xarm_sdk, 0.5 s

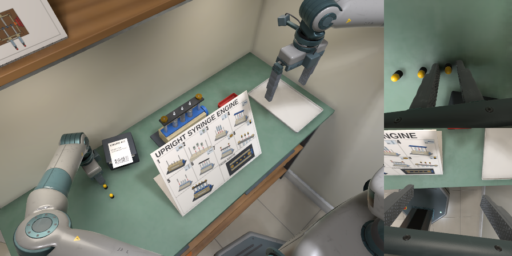R 482 -201 366, 0 0 -100, 0 -100 0, 128. L 680 451 14, 0 0 -100, 98 19 0, 32. Base. Camera 138 333 977, 49 -27 -83, -49 -87 0
right.set_servo_cartesian([482.2, -200.9, 365.9, 180.0, 0.1, 0.0])
right.set_gripper_position(850)
left.set_servo_cartesian([679.9, 450.6, 14.5, 179.9, 0.0, 100.9])
left.set_gripper_position(215)
base.move(0.0, 0.0, 0.0)

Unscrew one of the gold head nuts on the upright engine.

right.set_servo_cartesian([482.3, -201.2, 365.8, 180.0, 0.1, 0.0])
left.set_servo_cartesian([680.8, 445.2, 97.4, 179.8, 0.1, 98.9])
base.move(0.1, -0.1, 0.0)
